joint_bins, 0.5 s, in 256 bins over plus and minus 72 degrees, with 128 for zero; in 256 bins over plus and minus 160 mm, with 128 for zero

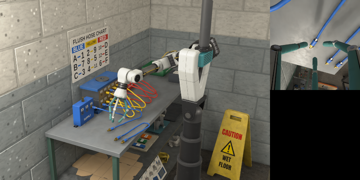R joints 62 32 -88 112 63 -66 -90, 494 55 66, 5 36 -93, -99 17 1, 51, tips 0 -30 200, 28 16 199, -29 16 200. Torso joints 498. Base. Camera -618 1538 1027, 50 -78 -38, -84 -55 1

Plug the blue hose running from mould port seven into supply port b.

122 126 126 121 123 135 125 49 128 136 128 123 125 128 133 125 128 128 128 128 128
